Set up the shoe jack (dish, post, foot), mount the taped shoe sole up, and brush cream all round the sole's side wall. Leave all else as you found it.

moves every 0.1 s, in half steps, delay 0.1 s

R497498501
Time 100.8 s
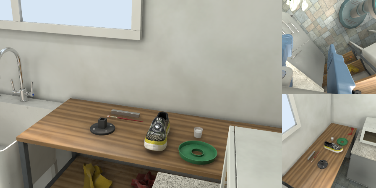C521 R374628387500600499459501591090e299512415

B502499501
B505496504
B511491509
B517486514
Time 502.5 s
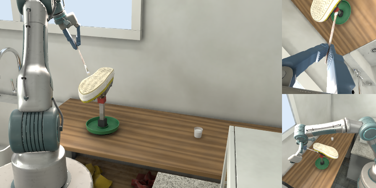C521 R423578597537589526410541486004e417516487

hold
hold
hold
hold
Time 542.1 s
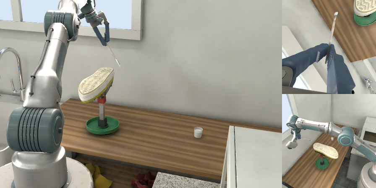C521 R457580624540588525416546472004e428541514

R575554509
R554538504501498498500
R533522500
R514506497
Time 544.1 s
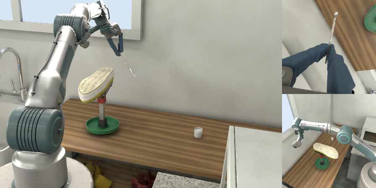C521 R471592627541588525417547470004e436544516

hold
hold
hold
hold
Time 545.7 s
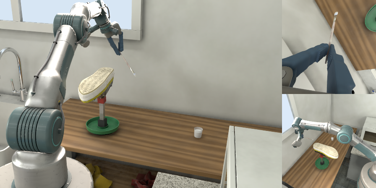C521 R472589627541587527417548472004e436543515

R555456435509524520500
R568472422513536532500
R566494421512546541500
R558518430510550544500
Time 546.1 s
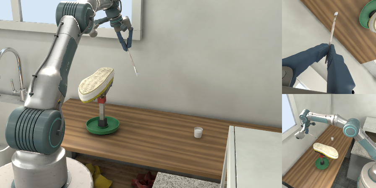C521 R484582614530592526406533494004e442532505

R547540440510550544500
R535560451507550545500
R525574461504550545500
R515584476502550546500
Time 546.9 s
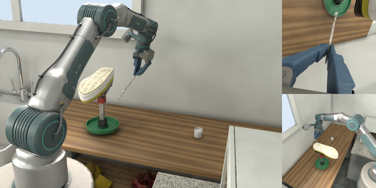C521 R495613600482594527430468564004e462533499

R496586500495552544500
R494584498494550543500
R494584498491550544500
R494588501489550543500
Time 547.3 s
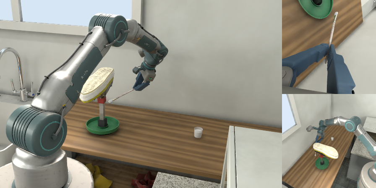C521 R494635600460585535480455587004e472544503

R497594501489548540500
R496602500489540536500
R497602498490530527500
R497584498492516516500
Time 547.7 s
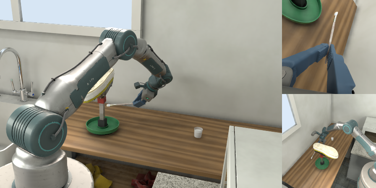C521 R493655600451577541516462591004e478554506

R497558498
R497536498498500499500
R497522498498500499500
R497510498
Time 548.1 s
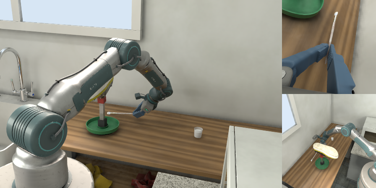C521 R493667600449576540522466591004e482564509

hold
hold
hold
hold
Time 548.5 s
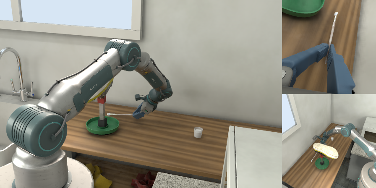C521 R493668600449576540522466591004e482565510

hold
R496496500
hold
hold
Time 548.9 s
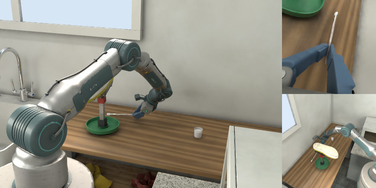C521 R493668601449576540522466591004e482565510

R498498499
hold
hold
hold
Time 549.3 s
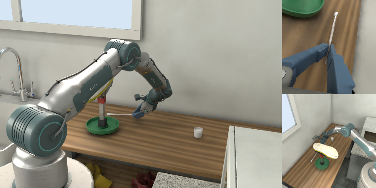C521 R493668601449576540522466591004e482565510

hold
hold
hold
hold
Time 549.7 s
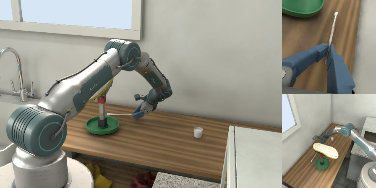C521 R493668601449576540522466591004e482565510

hold
R498498499
R498502499
R497506498
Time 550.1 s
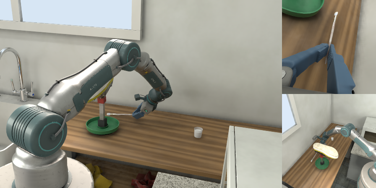C521 R493668601449576540522466591004e482565510

R497506498
R498506499
R498506499
R498506499
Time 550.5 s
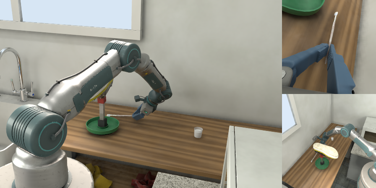C521 R493670601449576540522466591004e482566510

R498506499
R498506499
R498506496
R498506496
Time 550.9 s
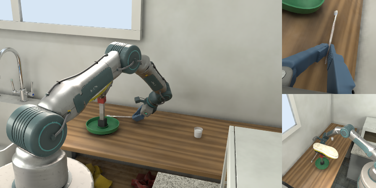C521 R493672601448575541522466591004e482567511

hold
R498498499500500500500
hold
hold
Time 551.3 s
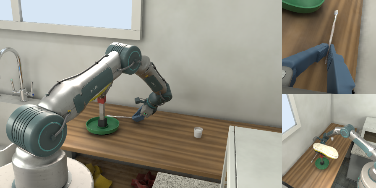C521 R493672601448575541523466591004e482568511

R497498498499500497500
hold
hold
hold
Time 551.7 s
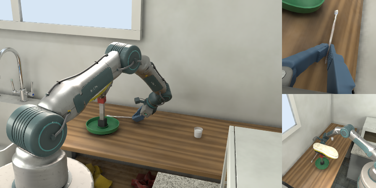C521 R493672601449575541523466591004e482568511

hold
hold
hold
hold
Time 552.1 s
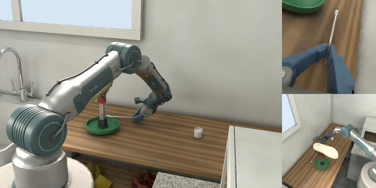C521 R493672601449575541522466591004e482568511

hold
hold
hold
hold
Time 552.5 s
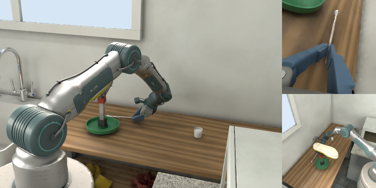C521 R493672601449575541522466591004e482568511

hold
hold
hold
R498498499501500498516
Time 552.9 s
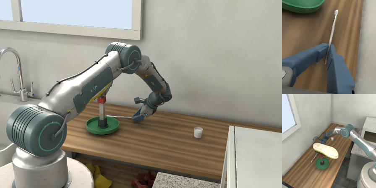C521 R493672601449575541522466591004e482567511

hold
hold
hold
hold
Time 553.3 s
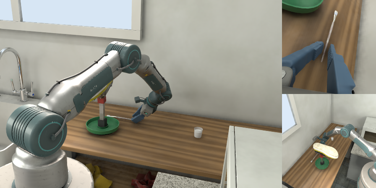C521 R493671601449576541522465591018e482567510

hold
R496504495
R496500495
R498492496
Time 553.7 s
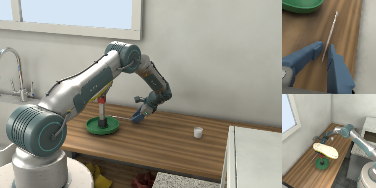C521 R493671601449576541522465591019e482567510

R500476496
R507460497
R512448496
R518440495500498500500
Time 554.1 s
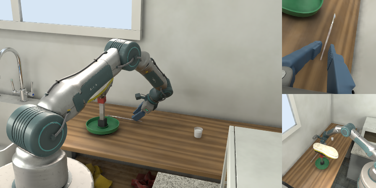C521 R494666601449576541522466591022e482564509

R521430492
R516424482
R493424458
R473430433
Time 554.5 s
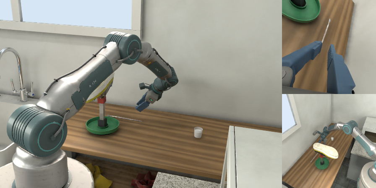C521 R498649596449576541522466591022e481552503

R463436420
R461442416
R461446416
R464452423
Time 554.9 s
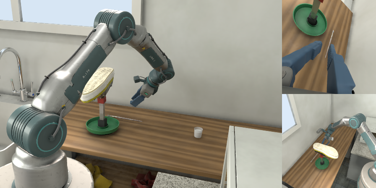C521 R491638581449576541522465591022e476537494

R474464441
R481476462
R490488482
hold
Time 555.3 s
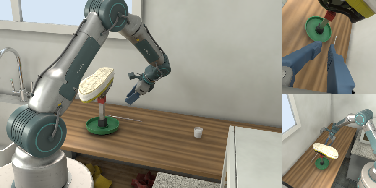C521 R486631570449576541522465591022e471526484

hold
hold
hold
hold
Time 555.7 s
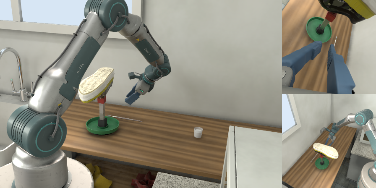C521 R486631570449576541521466591022e470526484

hold
hold
hold
hold
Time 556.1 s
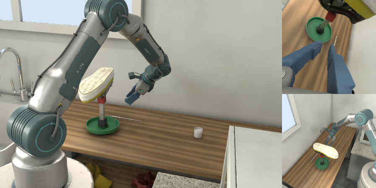C521 R486631570449576540521466591022e470526484

hold
hold
hold
hold
